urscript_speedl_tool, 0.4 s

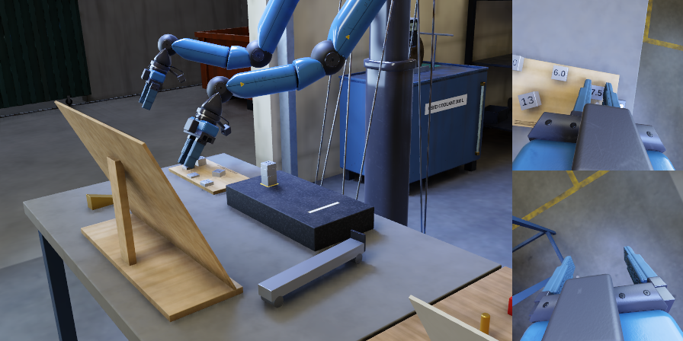R -419 390 1974, -45 88 -14, -30 0 96, 94. L -218 464 1479, -46 83 -32, -57 0 82, 25. Base. Camera 494, -2 32 95, 100 5 0

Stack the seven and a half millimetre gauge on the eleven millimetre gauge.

speedl(in_tool([0.000, 0.000, 0.000, 0.00, 0.00, 0.00]), a=5) # right
rq_move(0) # right
speedl(in_tool([0.060, -0.035, -0.094, 0.00, 0.00, 0.00]), a=5) # left
rq_move(255) # left
set_base([0.000, 0.000, 0.000])
